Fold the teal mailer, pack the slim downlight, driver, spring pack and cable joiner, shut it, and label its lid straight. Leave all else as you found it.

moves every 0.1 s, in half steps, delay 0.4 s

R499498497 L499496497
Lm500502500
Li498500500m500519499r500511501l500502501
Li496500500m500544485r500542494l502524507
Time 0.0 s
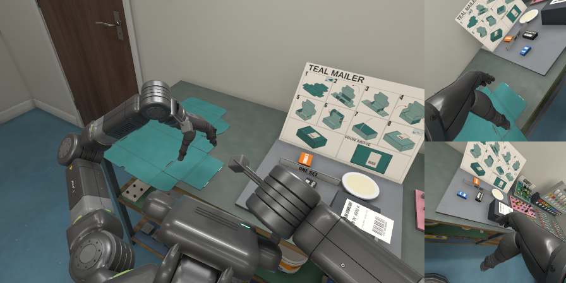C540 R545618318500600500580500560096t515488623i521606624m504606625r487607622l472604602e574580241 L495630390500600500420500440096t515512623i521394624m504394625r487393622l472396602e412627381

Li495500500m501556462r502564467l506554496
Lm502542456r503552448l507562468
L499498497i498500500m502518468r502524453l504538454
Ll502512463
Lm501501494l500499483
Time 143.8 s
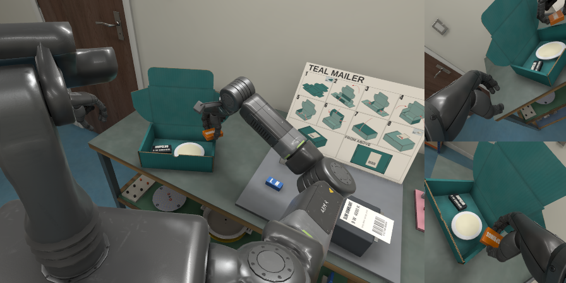C540 R502634417500600500456500590035t515522624i523572625m507571625r490542556l478542551e570614345 L412626415509598515451518415032t515477625i524430625m506430626r490460566l479461559e345612335

R497568498
R503546499
R503528499e503508495
R501512498
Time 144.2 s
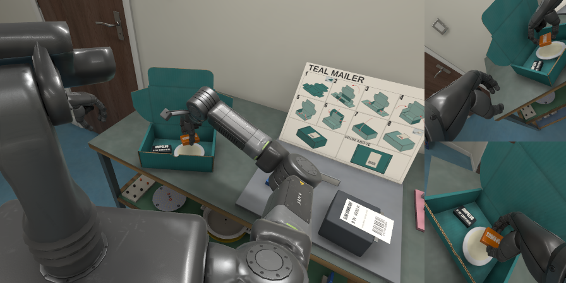C540 R485646420500600500464500593035t515522624i523572625m507571625r490542556l478542551e556618352 L412626415509598515451518415032t515477625i524430625m506430626r490460566l479461559e345611335

R502502497
hold
hold
hold
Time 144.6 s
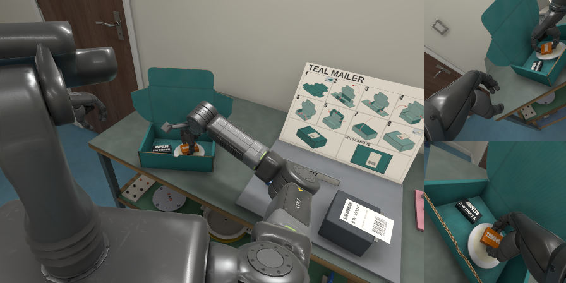C540 R485655420500600500464500593035t515522624i523572625m507571625r490542556l478542551e555624350 L412626415509598515451518415032t515477625i524430625m506430626r490460566l479461559e345611335

hold
hold
R504498498 L504496498
hold
L504496498
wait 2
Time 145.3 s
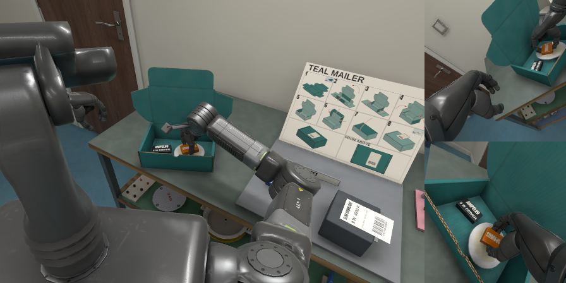C540 R485655420500600500464500593035t515522624i523572625m507571625r490542556l478542551e556624350 L412626415509598515451518415032t515477625i524430625m506430626r490460566l479461559e345611335

Rt500510498i500495499m499495499r500501500
R503498499t500503500i500498500m500498500r500501500
Rt500499500i500501500m500501500r500499500
Rt500499500i500502500r500499500
Rt500499500i500502500m500502500
Rt500498500i500503500m500503500
Rt500495500i500505500m500506500r500500501l500499501
Rt500495500i500505500r500498503
Rm500504500r500499506l501498505
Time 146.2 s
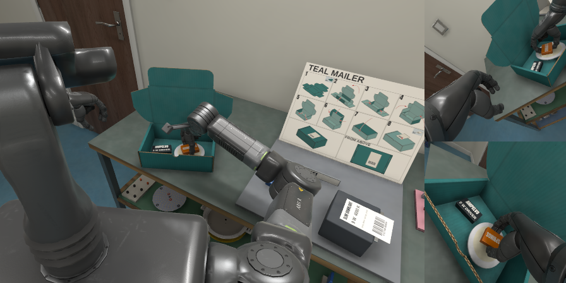C540 R486655420500600500464500593039t515519624i524574625m507573625r490542556l478542551e556624350 L412626415509598515451518415032t515477625i524430625m506430626r490460566l479461559e345611336

Rl501499504
Ri500501500r500500503l501499506
R501496498r500500502
R501492498r500500502l500499504
R501470498r500500502l500500502
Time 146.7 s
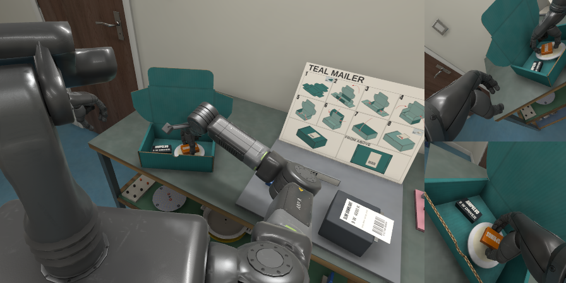C540 R486655420500600500464500593049t515515624i524579625m507579625r490540559l478541552e556624350 L412626415509598515451518415032t515477625i524430625m506430626r490460566l479461559e345611336

R504444498500502500500r500500502l500500501
R517418494500506500500r500500502
R538408490500512500500
R579424484500522500500
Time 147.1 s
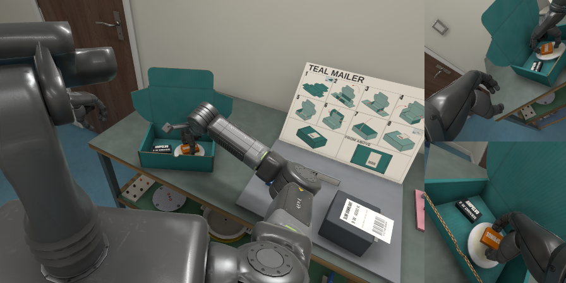C540 R486655420500600500464500593050t515514624i524579625m507580625r490541563l479539558e556623350 L412626415509598515451518415032t515477625i524430625m506430626r490460566l479461559e345611335

R617450476500532500500
R636474467497540501500e584486450
R635484457497544501500
R625488442500548500500
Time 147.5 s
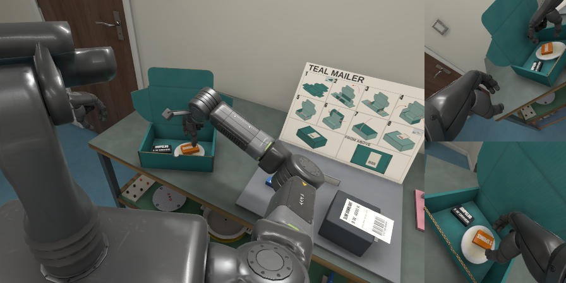C540 R489641420500600500468500595050t515514624i524579625m507580625r490541566l479539559e558617351 L412626415509598515451518415032t515477625i524430625m506430626r490460566l479461559e345611335

R620494425501554498500
R612498413498558499500
R610500410498558499500
R609502407498560499500e560486419
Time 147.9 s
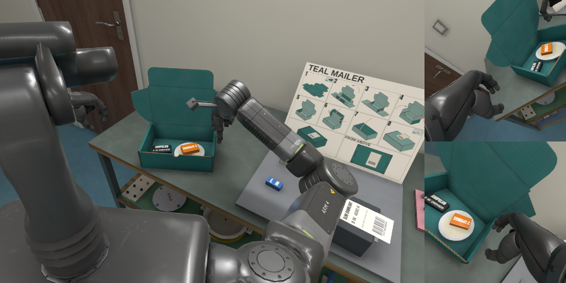C540 R514634414499600500493500600050t515514624i524579625m507580625r490541566l479539559e573614342 L413625415509598515451518415032t515477625i524430625m506430626r490460566l479461559e345611336

R606512409498558499500
R584546426498546499500 L501498498
R555576451498530499500
R529564475498516499500
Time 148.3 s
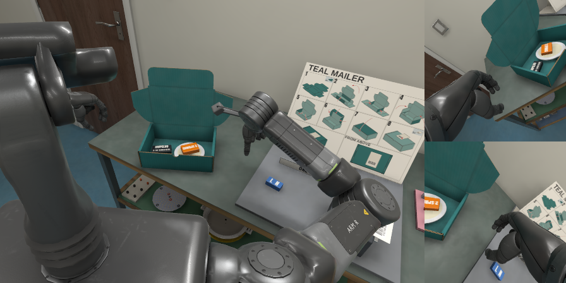C540 R537633398500600501532500595050t515514624i524579625m507580625r490541566l479539559e587614327 L412626415509598515451518415032t515477625i524430625m506430626r490460566l479461559e345611335

hold
R499502497
hold
hold
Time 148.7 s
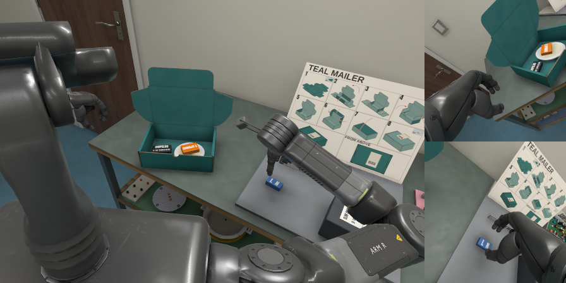C540 R554641383500600500560500580050t515514624i524579625m507580625r490541566l479539559e596613311 L413625415509598516451518415032t515477625i524430625m506430626r490460566l479461559e345611336

hold
hold
R498498499 L498498499
hold
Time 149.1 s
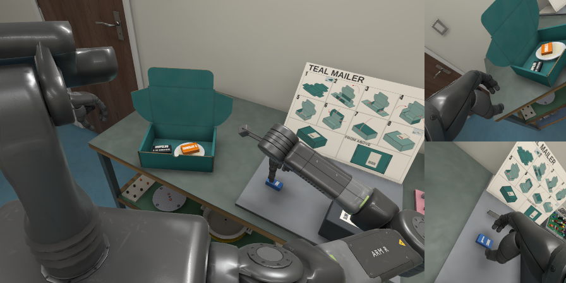C540 R555645382500600500562500578050t515514624i524579625m507580625r490541566l479539559e597614310 L412626415509598515451518415032t515477625i524430625m506430626r490460566l479461559e345611336

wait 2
R500530500t500505500i500495500m500495500
R499558502 L499498497
R497562501t500501500i500499500m500499500
R498542499t500505500i500498500m500499500
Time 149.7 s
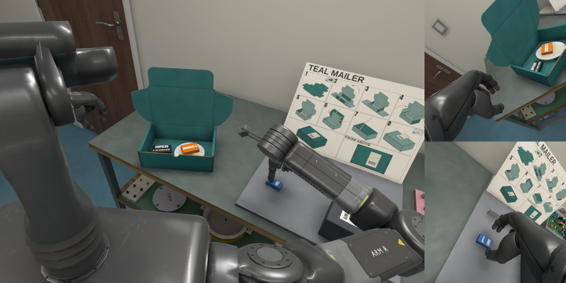C540 R555645382500600500562500578050t515514624i524579625m507580625r490541566l479539559e596614310 L412626415509598515451518415032t515477625i524430625m506430626r490460566l479461559e345611336

R498522499t500501500m500499500
Rt500503500
Rt500508499i500495500m500495499r500500498l500500498
Rt499500500i500500501m500499500r500500501l501500500
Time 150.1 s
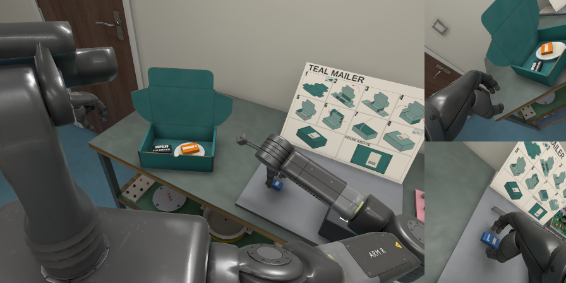C540 R555654383500600500562500578043t515518624i524576625m507576625r490541566l479539559e596617308 L412626415509598515451518415032t515477625i524430625m506430626r490460566l479461559e345611335

Ri500501500r500500501l500500501
Rt500502501i500496500m500496501l500500501
Rt500504500i500493499
Rt500505500i500495500m500495500
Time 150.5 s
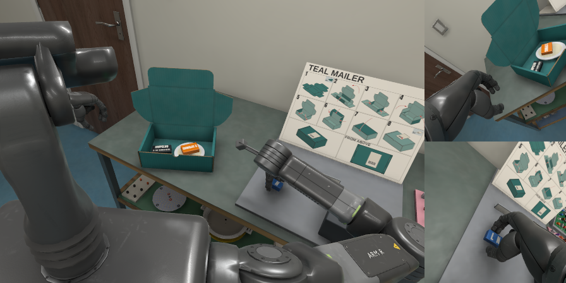C540 R555657383500600500562500578037t515521624i524573625m507574625r490541565l479539559e596618308 L412626415509598515451518415032t515477625i524430625m506430626r490460566l479461559e345611335

Rt500505500i500495500m500494500
Rt500504500i500496500
R501498498t500501500i500499500m500499500
Rt500506498i500498499m500498498r500500499l500500499
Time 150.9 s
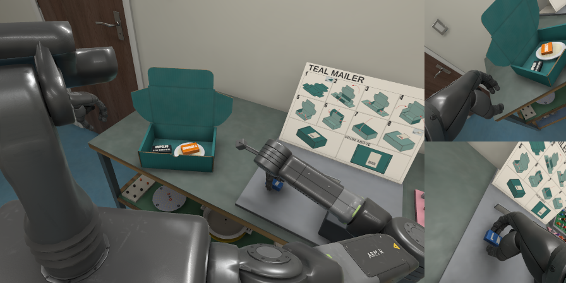C540 R555657383500600500562500578031t515524625i524569625m507570626r490541566l479539560e596618308 L412626415509598515451518415032t515477625i524430625m506430626r490460566l479461559e345611335

Rt501511497i499496499m499496498r500500497l501500497
Rt501514496i499494498m499494497
Rt501512497r500500497
Rt501512497i499493498m500493498r500500497l501500498
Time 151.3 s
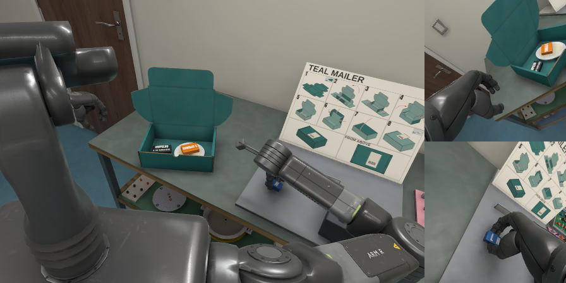C540 R555657383500600500562500578024t515527625i524566625m507566626r490541566l479539560e596618308 L412626415509598515451518415032t515477625i524430625m506430626r490460566l479461559e345611335

Rl500500498
Rr500500497l500500498
Rr500500497l500500498
hold
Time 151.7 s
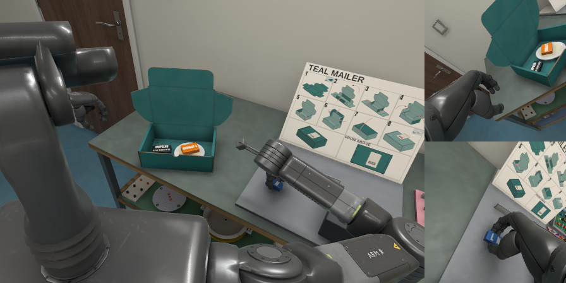C540 R555657383500600500562500578021t515529624i523565625m506566625r490540563l479539557e596618308 L412626415509598515451518415032t515477625i524430625m506430626r490460566l479461559e345611335

R499496497r500501497l500501498
R499484497
R501468498
R501448498r499501499l500501499e505478508
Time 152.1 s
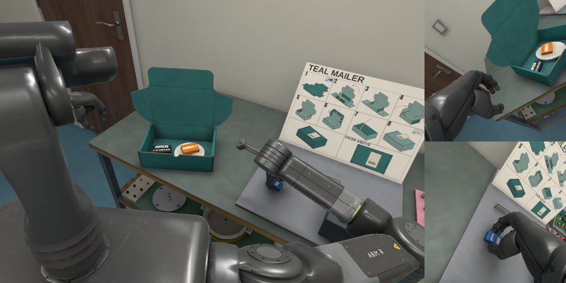C540 R555657383500600500562500578021t515529624i523565625m506565625r491540560l479539554e596618308 L412626415509598515451518415032t515477625i524430625m506430626r490460566l479461559e345611335

R497430501500498500500
R488408509500494500500
R470402524500490500500t500513497r500501499l500501499
R441430548500482500500
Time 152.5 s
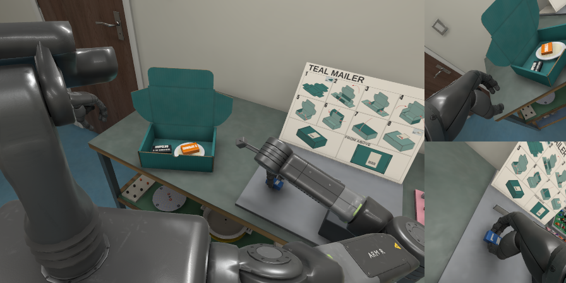C540 R555654383500600500562500578021t515529624i523565625m506565625r491541557l479540552e596617308 L412626415509598515451518415032t515477625i524430625m506430626r490460566l479461559e345611335

R413464571500474500500
R397488583500468500500
R393494585500468500500e431502589
R394496584502468501500
